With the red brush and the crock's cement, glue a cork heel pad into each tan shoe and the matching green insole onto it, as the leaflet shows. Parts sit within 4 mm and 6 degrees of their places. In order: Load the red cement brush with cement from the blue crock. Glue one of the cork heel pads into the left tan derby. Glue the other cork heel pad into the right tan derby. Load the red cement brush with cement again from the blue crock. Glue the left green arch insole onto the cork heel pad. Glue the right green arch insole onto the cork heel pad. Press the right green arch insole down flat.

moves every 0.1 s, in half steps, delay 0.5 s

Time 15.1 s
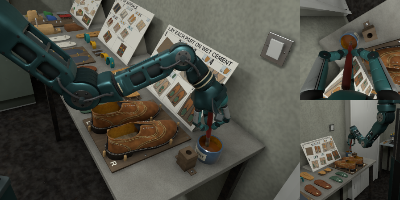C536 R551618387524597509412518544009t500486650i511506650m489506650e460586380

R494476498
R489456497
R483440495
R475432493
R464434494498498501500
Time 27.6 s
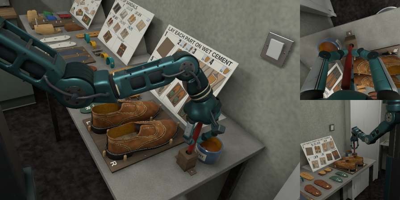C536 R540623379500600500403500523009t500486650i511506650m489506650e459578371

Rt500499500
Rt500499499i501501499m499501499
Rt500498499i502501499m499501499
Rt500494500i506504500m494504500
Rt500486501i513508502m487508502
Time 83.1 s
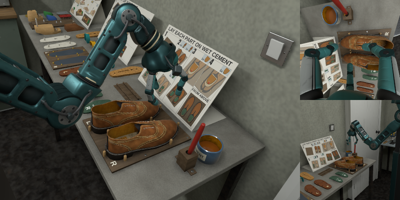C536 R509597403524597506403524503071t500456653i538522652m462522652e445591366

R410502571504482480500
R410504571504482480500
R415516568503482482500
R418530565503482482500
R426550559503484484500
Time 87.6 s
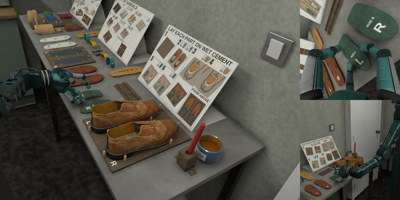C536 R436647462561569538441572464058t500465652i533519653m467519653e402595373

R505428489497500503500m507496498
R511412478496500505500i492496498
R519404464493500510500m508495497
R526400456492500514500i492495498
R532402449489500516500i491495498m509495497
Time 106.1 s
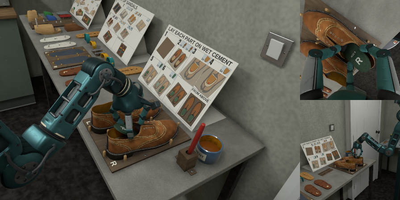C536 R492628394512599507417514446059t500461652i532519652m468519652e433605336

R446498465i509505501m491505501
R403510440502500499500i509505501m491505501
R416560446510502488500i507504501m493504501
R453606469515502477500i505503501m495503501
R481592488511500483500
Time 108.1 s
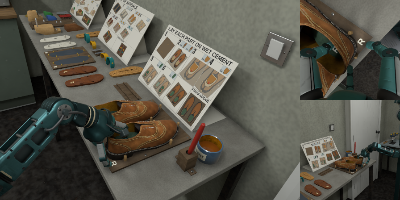C536 R476643384524596515419528448092t500446653i547527653m453527653e415608311

R510410524503514505500
R514416531503518505500
R516426532501518504500
R511444526501516504500
R506464516501510502500
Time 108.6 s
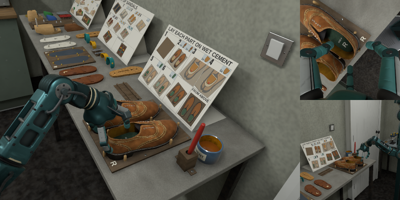C536 R477624385524596515417528452092t500446653i547527653m453527653e420608320

R502482507
R502494501500502500500
hold
R500500500
R498502499
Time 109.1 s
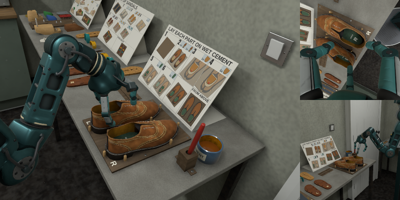C536 R480607392522597514410526464092t500446653i547527653m453527653e430605339

R495510494500496500500
R489524488499494498500
R478544477499488498500
R468562467497484495500
R465574462497482495500
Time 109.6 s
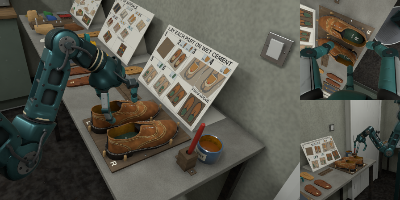C536 R480607392522597514410526465092t500446653i547527653m453527653e431605340

R467580465497482495500
R475582474499486498500
R484580485500492500500
R493574494
R498566499
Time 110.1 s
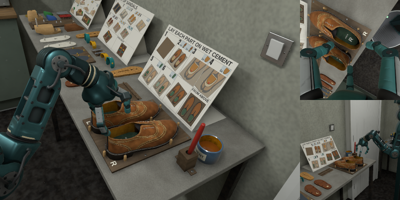C536 R473621385524596514416528453092t500446653i547527653m453527653e421608323

R499550502
R500536500
R500522500
R501512498
R501510496
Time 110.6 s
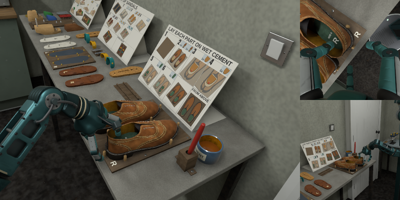C536 R470640382523596515419528449092t500446653i547527653m453527653e414607308

R504510495498500501500
R504510493t500501500
R505510489
R506508487
R505508489t500502500
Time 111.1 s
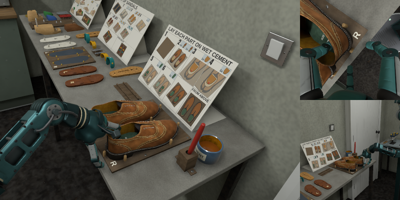C536 R470644382524596517419529449093t500445652i547527653m453527653e413607306

Rt500503500
hold
R502508494t500504501
Rt500505501
hold
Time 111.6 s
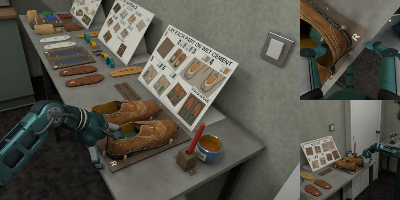C536 R471644381525595517420530448094t500443652i547527653m453527653e412607305

hold
R500512494t500506500
R498514493
R497516491t500506500
R497518489t500507500
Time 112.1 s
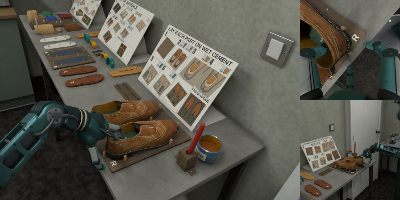C536 R471644381525595517420530448093t500444653i547527653m453527653e412607305

R500516485
R503516484t500509501
R503516482t500510501
R503516482t500511501
Rt500512500
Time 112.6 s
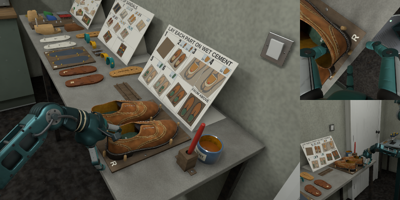C536 R471644381526595518420531448094t500442652i547527653m453527653e411607304

R502516488
Rt500513500
Rt500513500
Rt500513500
Rt500514500
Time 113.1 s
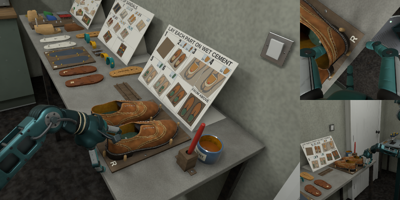C536 R472644379526595518421532448094t500442653i547527653m453527653e410606303

R500512492
R502506494
R502488501t500514499
R501468504
R501438511
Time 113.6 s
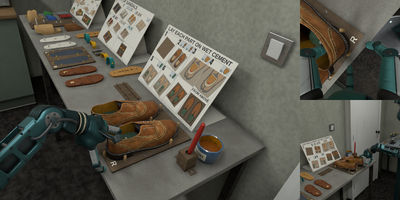C536 R472644379526595518421532448094t500443653i547527653m453527653e410606303

R501416517t500494501
R495414532499504502500t500489501
R489424549499506502500
R483436572501508504500t500494500
R477448589501512504500
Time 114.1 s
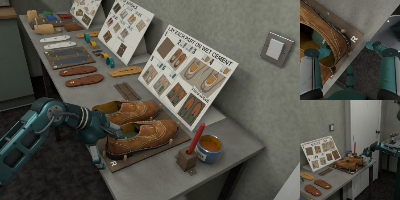C536 R473637380524596516419529449084t500458652i547527653m453527653e413607307

R475452599501514502500
R476454601501514502500
R475456597503512503500
R477458589503510503500t500497500i502501500m498501500
R484468566501508502500t500491500i507504500m493504500
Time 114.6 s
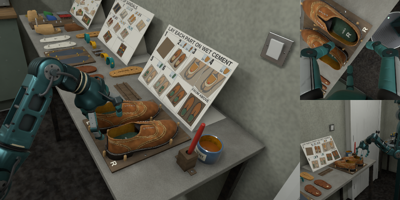C536 R469618394523596515416527454092t500446653i547527653m453527653e423607328

R489478543501506502500t500486500i512507500m488507500
R494490519t500484500i515509500m485509500
Rt500483500i516509500m484509500
R500500500t500485500i515509499m485509499
Rt500491500
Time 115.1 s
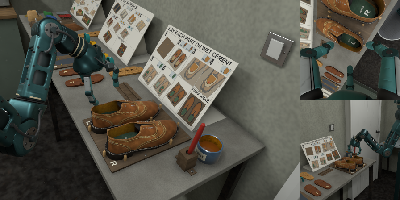C536 R463608418523596513411526463097t500443653i549528653m451528653e426600355

Rt500494500
Rt500496499m499501500
Rt500498499
hold
hold
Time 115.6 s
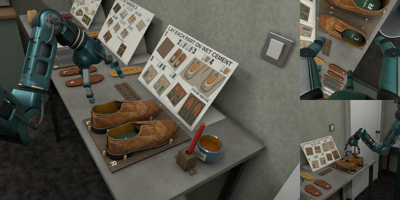C536 R463606421522597514410526465148t500418653i572541652m428541652e426598357

hold
hold
hold
hold
hold
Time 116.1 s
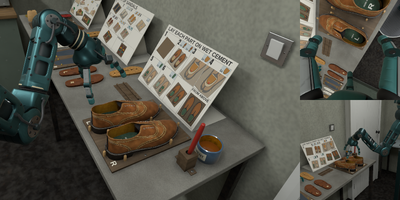C536 R463606421522597514410526465148t500416652i573542652m427542652e426598357

hold
hold
hold
hold
hold
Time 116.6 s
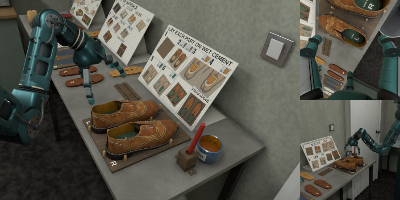C536 R463606421522597514410526465148t500416652i573542652m427542652e426598357

hold
hold
hold
hold
hold
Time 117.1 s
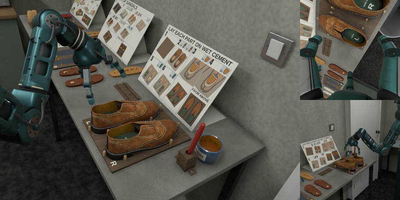C536 R463606421522597514410526465148t500416652i573542652m427542652e426598357

done
